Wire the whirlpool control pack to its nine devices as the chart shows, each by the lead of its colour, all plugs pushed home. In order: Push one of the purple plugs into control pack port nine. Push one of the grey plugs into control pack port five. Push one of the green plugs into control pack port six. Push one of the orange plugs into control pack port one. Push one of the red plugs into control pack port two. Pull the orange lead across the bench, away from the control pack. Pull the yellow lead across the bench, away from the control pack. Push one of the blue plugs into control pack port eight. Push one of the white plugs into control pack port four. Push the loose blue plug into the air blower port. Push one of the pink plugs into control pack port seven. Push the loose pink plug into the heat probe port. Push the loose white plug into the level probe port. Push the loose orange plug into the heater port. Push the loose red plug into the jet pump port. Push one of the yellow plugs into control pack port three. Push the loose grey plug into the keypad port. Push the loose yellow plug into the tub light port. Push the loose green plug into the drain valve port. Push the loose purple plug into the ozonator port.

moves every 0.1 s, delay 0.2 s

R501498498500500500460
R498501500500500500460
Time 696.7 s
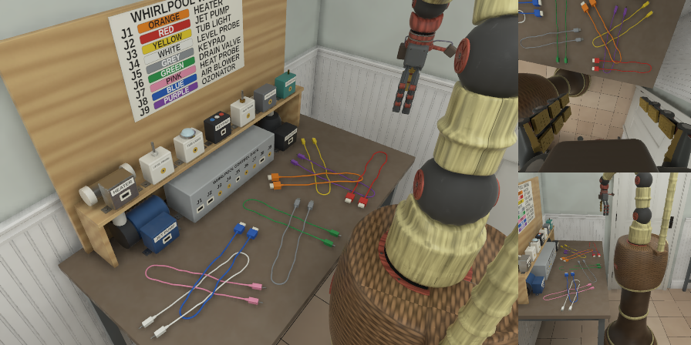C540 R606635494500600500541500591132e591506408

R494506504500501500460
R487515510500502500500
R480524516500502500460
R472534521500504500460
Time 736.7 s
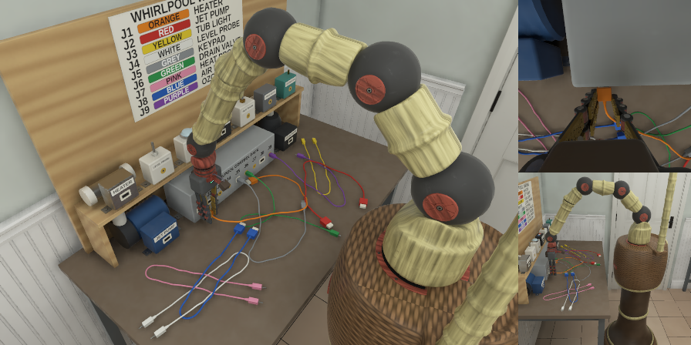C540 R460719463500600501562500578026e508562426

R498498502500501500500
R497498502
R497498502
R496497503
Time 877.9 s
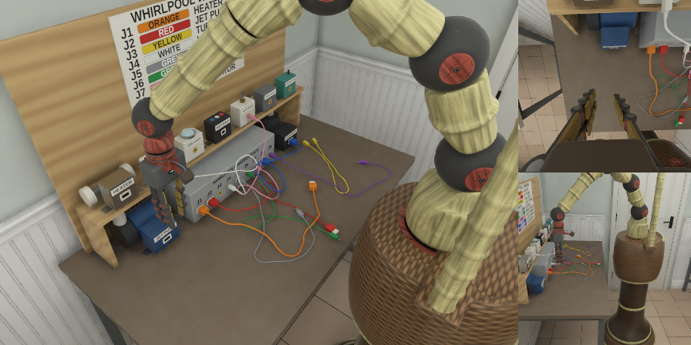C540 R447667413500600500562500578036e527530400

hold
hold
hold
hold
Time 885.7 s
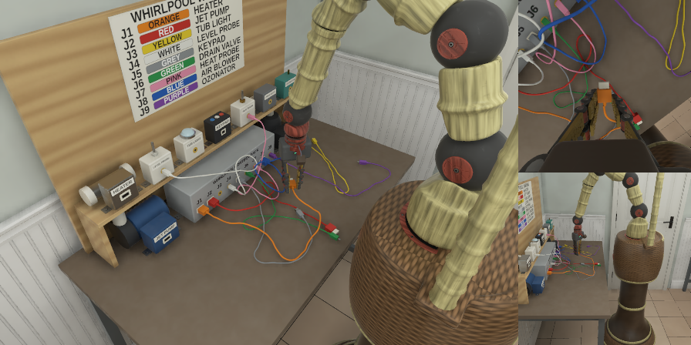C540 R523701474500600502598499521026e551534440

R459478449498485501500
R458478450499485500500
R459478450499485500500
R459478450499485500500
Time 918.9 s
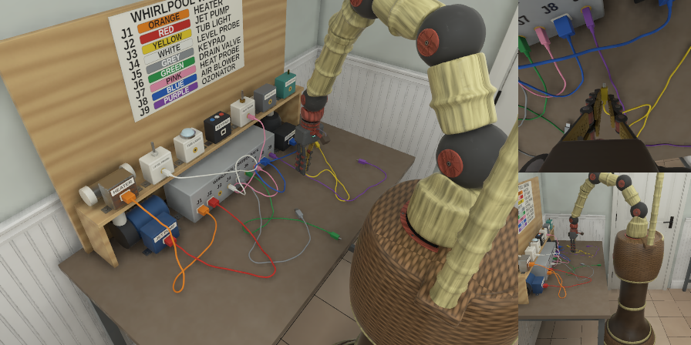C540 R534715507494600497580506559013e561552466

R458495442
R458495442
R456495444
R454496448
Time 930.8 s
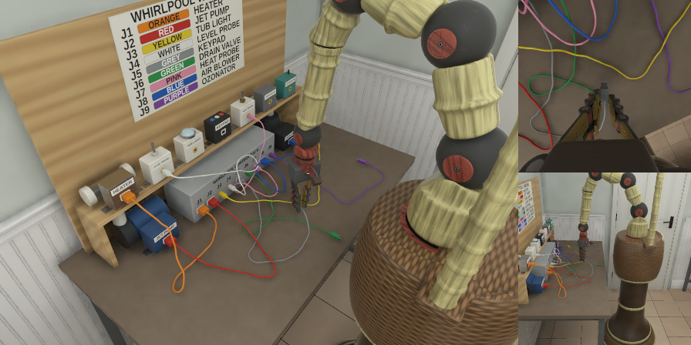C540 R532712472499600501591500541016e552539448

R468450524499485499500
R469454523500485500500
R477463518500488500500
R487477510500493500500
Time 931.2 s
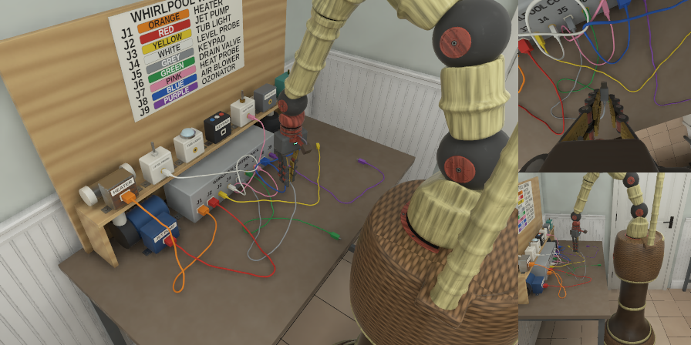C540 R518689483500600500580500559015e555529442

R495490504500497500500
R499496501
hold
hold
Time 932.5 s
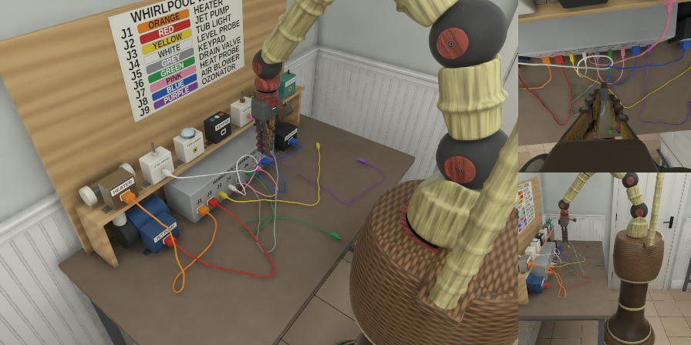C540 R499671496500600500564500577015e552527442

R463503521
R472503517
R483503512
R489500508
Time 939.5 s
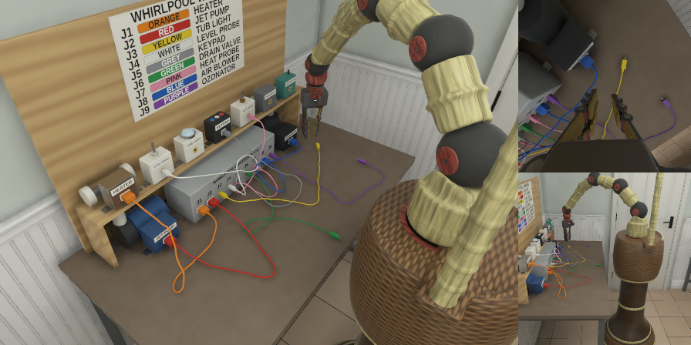C540 R555706561499600499600501508027e576565486

R515524521502504500500
R509520511502502500500
R503514504
R500507501
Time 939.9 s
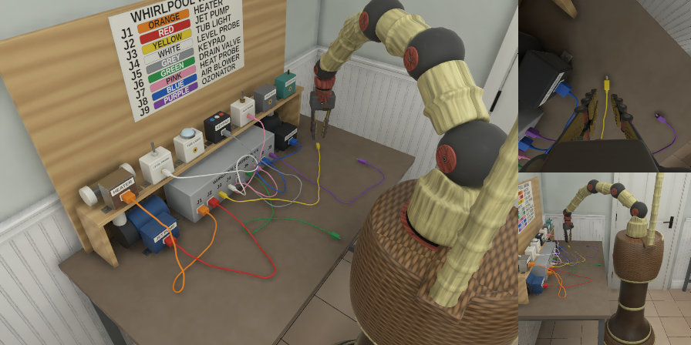C540 R562716570500600499600501502027e580578492

R500503499
hold
hold
hold
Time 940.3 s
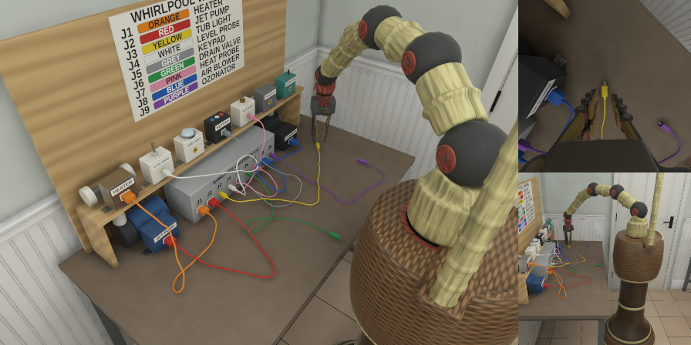C540 R562720571500600500600500502027e579581493

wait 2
R499497498
hold
R499497498
hold
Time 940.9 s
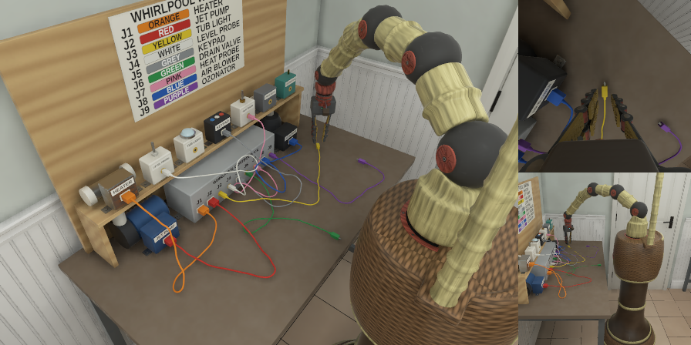C540 R562719571500600500600500502027e579580493

hold
R500504497500501500497
R501510495500502500500
R501515495500502500500
R501515497
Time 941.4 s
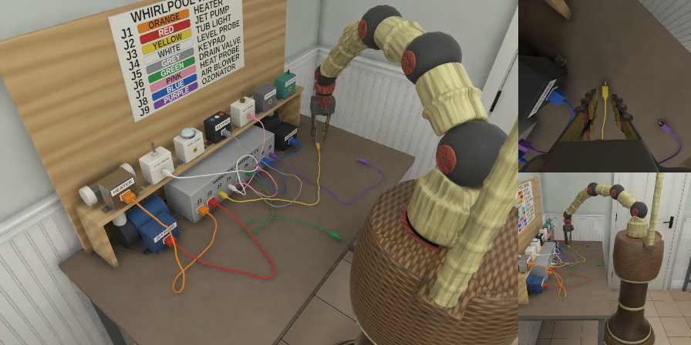C540 R562721571500600500600500501027e579582493

R500514497500501500500
R500510498
R500506498
R500503499
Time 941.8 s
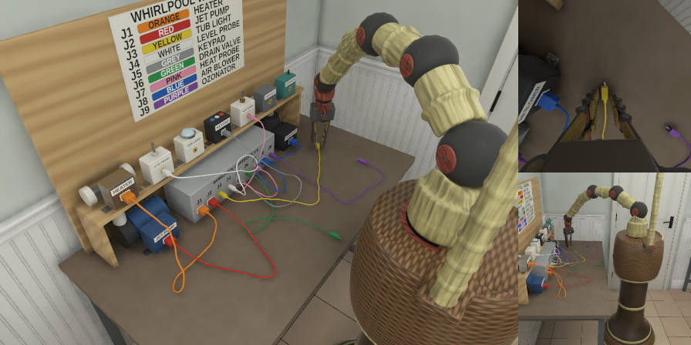C540 R562727570500600499600500499024e579587494

R500500499
hold
hold
R500499498500500500490
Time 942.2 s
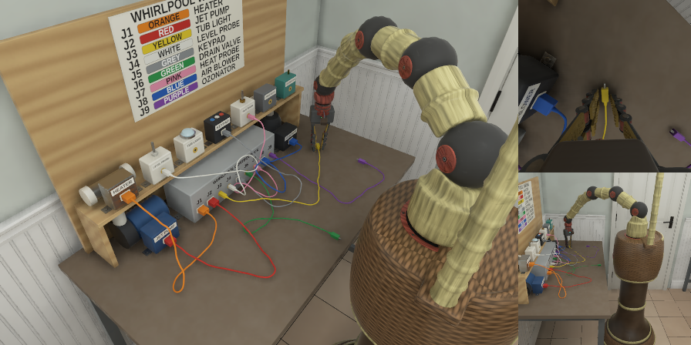C540 R562729570500600500600500499024e579588494

R500500498500500500490
R500500498500500500490
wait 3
R501500498500500500482
hold
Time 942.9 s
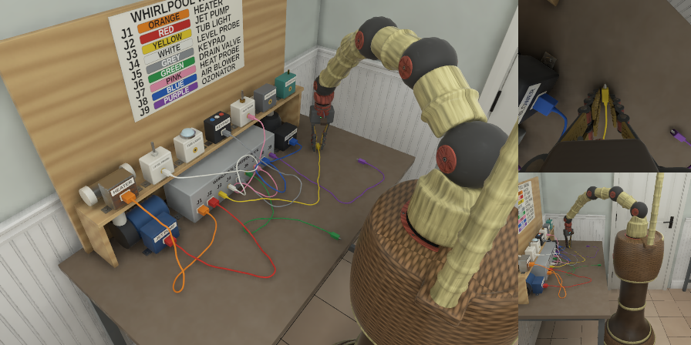C540 R562729570500600500600500499014e579588494

hold
hold
hold
hold
hold
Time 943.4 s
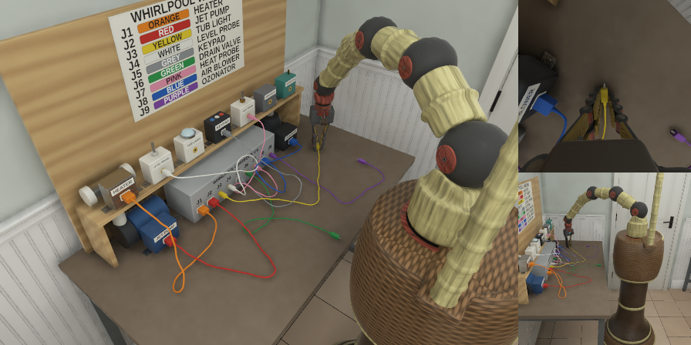C540 R562729570500600500600500499013e579588494

hold
hold
hold
hold
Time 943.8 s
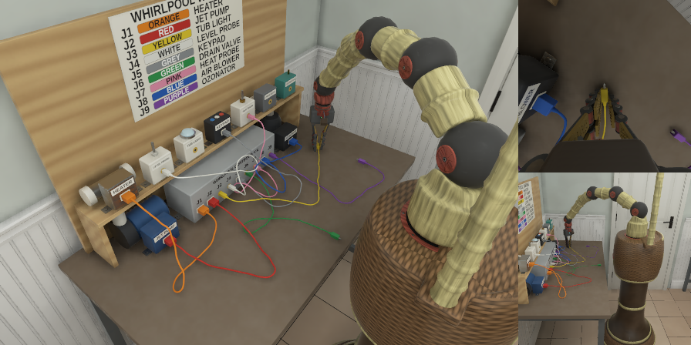C540 R562729570500600500600500499013e579588494

hold
R501494498
R500486498
R501474497
R502464494
R508465485
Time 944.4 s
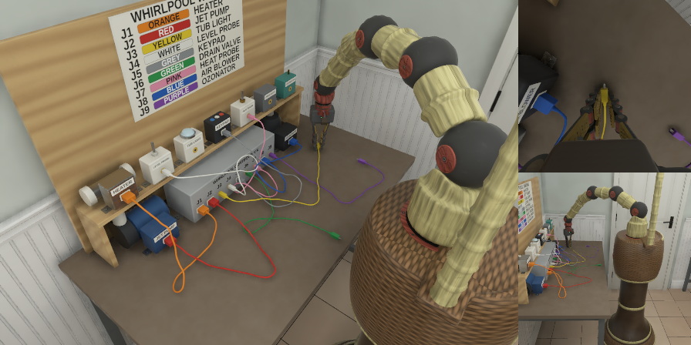C540 R562727570500600500600500499012e579583493

R514474474
R513484462
R504487455499498500500
R489484449499495500500
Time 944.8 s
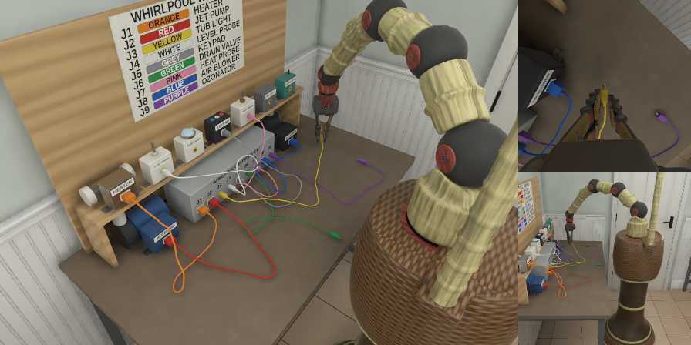C540 R566715561499600500600501499012e581568488

R476480445499492499500
R466476444499490499500
R462475445499488500500
R461475447499486500500
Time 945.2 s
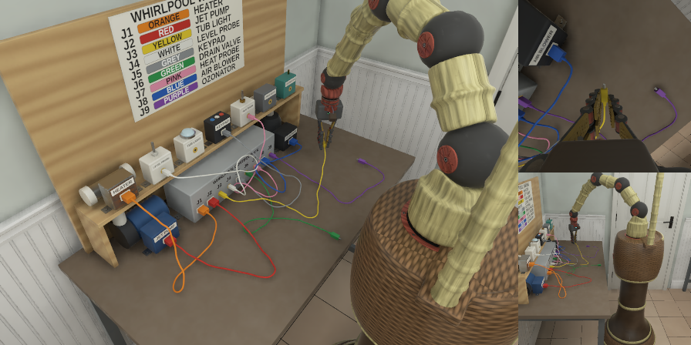C540 R560709542500600501600500507012e576553477

R462475448499484500500
R461476448499484500500
R461476448499483501500
R461476448499483500500
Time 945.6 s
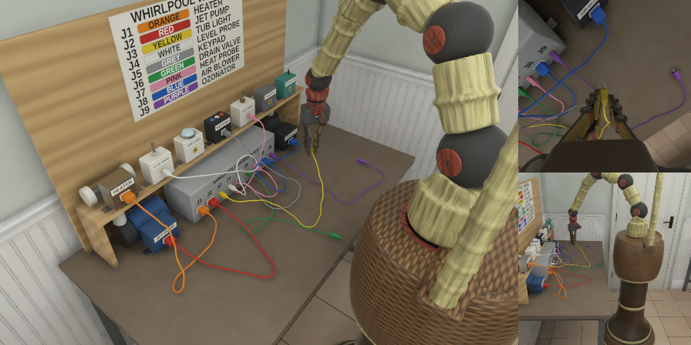C540 R542698519500600501596499529012e567541464

R461475449499483500500
R460475449499483500500
R460475448498483501500
R461475448498484501500
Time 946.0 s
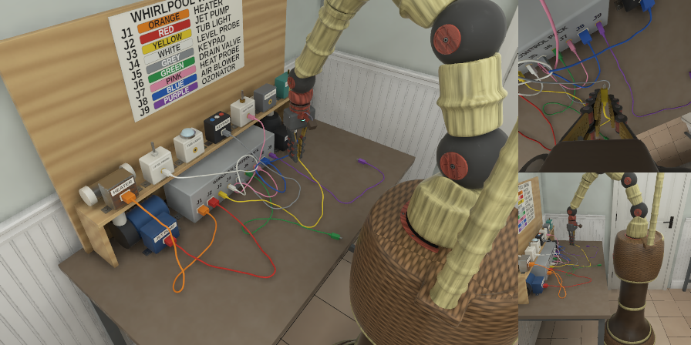C540 R528690501501600501587499549012e560531449

R461475448499485501500
R459475449499485500500
R456475452499486500500
R452477460499488500500
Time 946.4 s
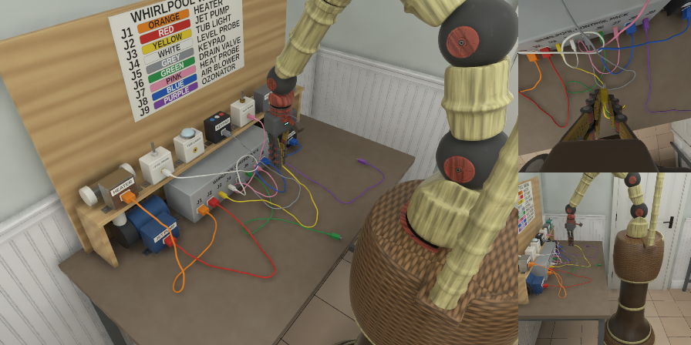C540 R511680480500600501574499567012e555524434

R448481473499491501500
R445487491499494501500
R443492511
R444496523
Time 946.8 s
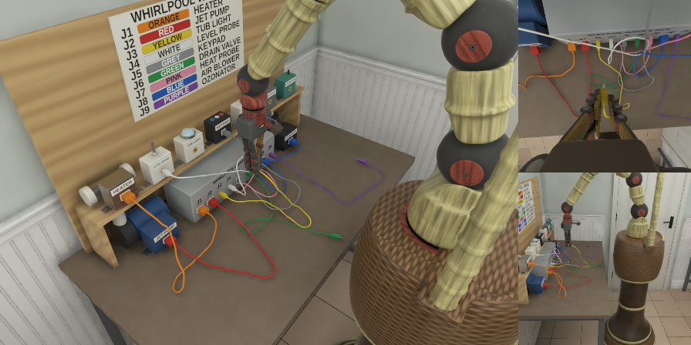C540 R491672466501600501563499577012e547524426

R448499528
R456501526
R465502522
R475502516
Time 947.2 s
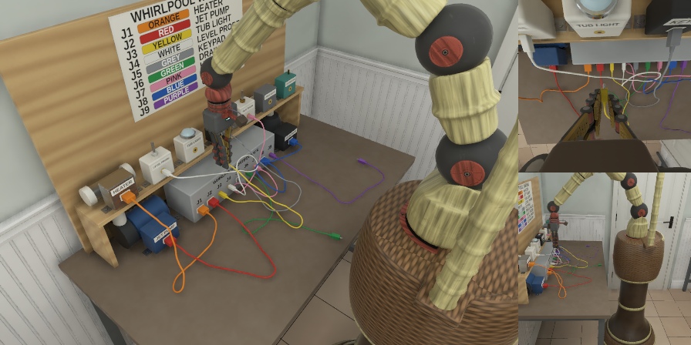C540 R467672476501600500562500578012e535534432

R484501512
R491501508500500501500
R494499506
R497499504
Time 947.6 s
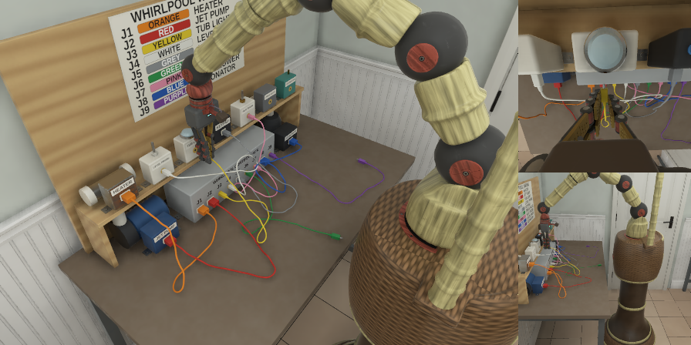C540 R459673481500600500562500578012e530540435

R498498503
hold
hold
R502498500
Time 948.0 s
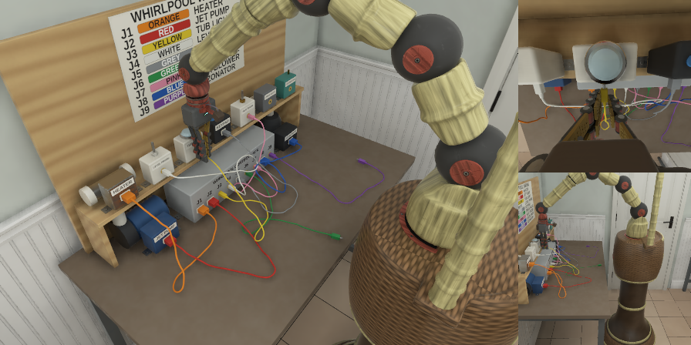C540 R457673483500600500562500578012e529541436

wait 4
R503499501
hold
R503499501
hold
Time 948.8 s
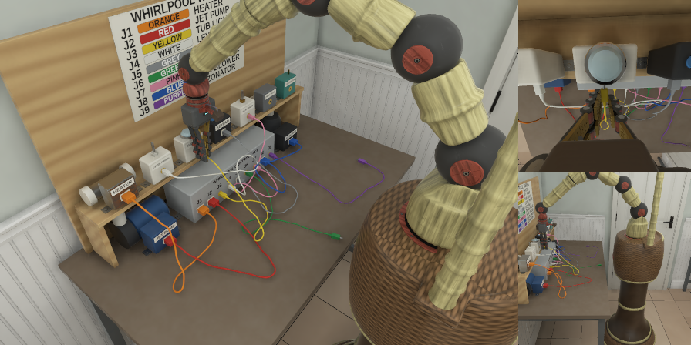C540 R457674483500600500562500578012e530541436

hold
R500497502
R498496505501501500500
R497496505
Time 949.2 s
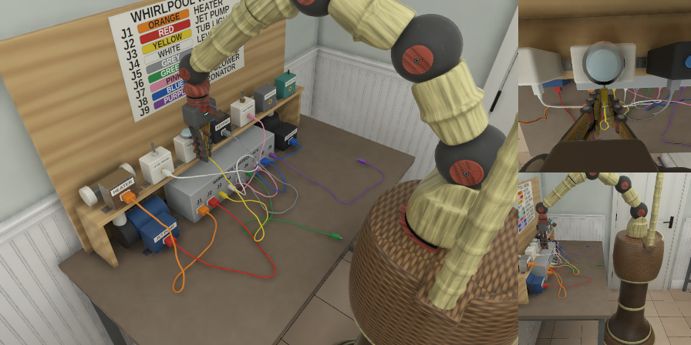C540 R457673484500600500562500578012e529541436

R498498504
R498498503500500500500
R498497503
R498497503
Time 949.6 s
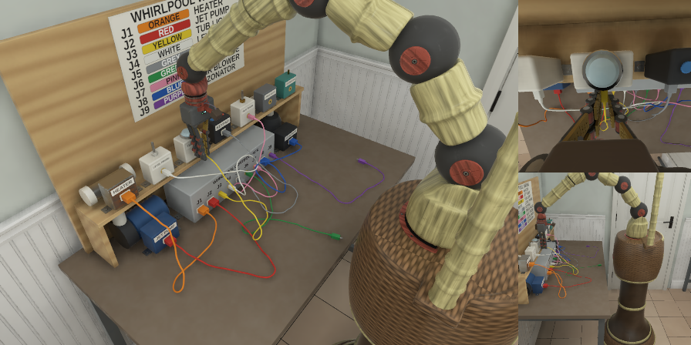C540 R455673485500600501563499578012e529543437

R497498504
R496498505
R495497506
R494497507
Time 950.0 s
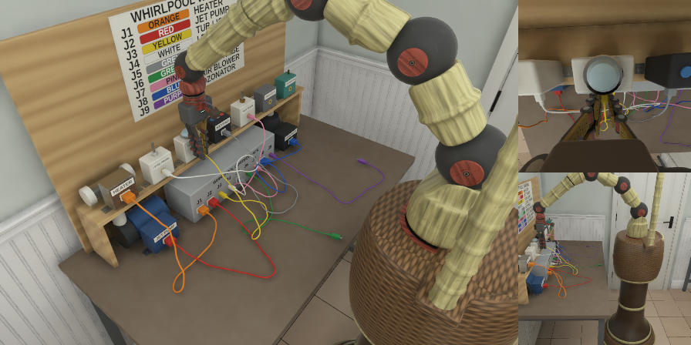C540 R454673486501600500563499578012e527544438

R493497507
hold
hold
R499498502
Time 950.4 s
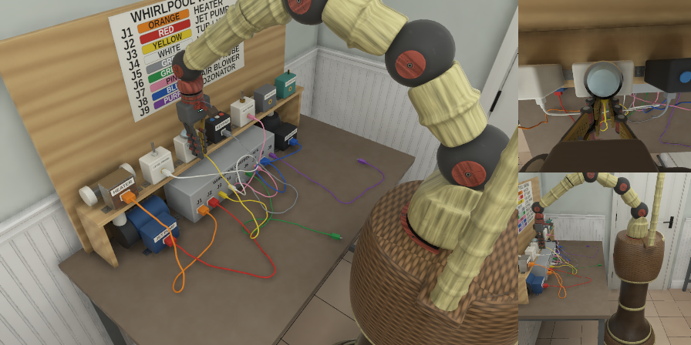C540 R453673487502600499563499578012e526546439

R502498501
R503498500
R504498499
hold
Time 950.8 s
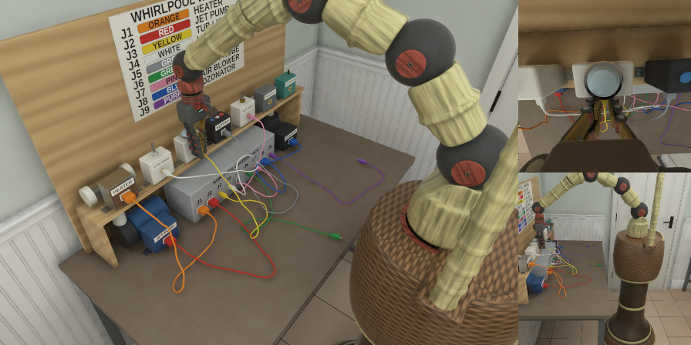C540 R453673487501600500563499578012e527545438

R504498499
hold
hold
R504498499500500500511
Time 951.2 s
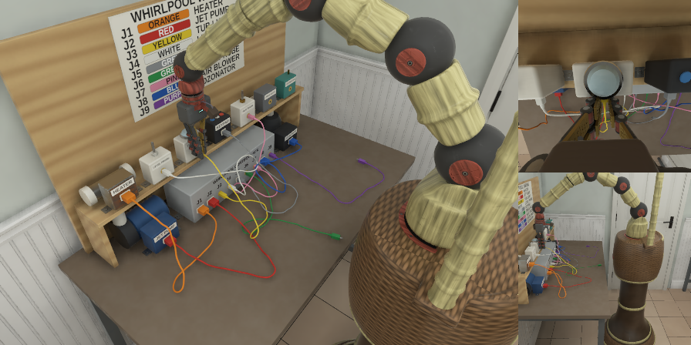C540 R453673487500600501563499578012e528544438

Re492503505
hold
hold
hold
hold
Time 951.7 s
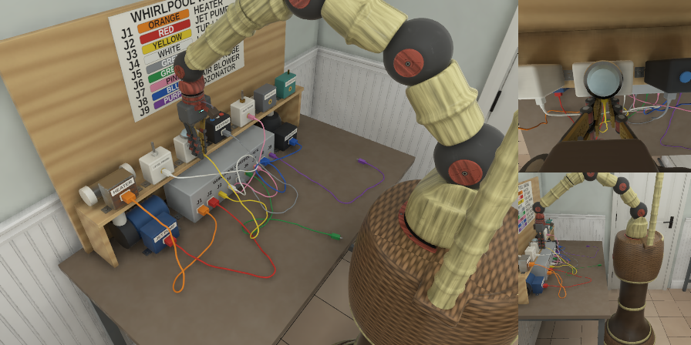C540 R454673486500600501563499578017e528543438

R500495500
R500488500
R508484496
R521484490
